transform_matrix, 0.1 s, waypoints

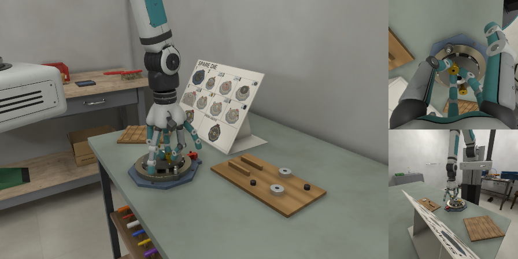R 445 -87 74, 0 -1 -100, 13 99 -1, 19, tips 0 -16 146, 89 -29 145, 10 14 146, -10 15 146, -89 -28 145. Base. Camera -108 -552 433, 76 52 -37, 56 -83 -3
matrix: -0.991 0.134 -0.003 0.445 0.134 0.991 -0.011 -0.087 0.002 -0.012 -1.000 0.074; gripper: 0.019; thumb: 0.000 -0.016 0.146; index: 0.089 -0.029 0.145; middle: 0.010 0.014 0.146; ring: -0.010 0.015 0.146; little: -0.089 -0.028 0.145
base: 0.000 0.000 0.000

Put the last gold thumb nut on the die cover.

matrix: -0.984 0.177 -0.005 0.444 0.177 0.984 -0.012 -0.087 0.002 -0.012 -1.000 0.073; gripper: 0.017; thumb: 0.000 -0.017 0.146; index: 0.089 -0.028 0.145; middle: 0.010 0.015 0.146; ring: -0.010 0.016 0.146
base: 0.000 0.000 -0.001
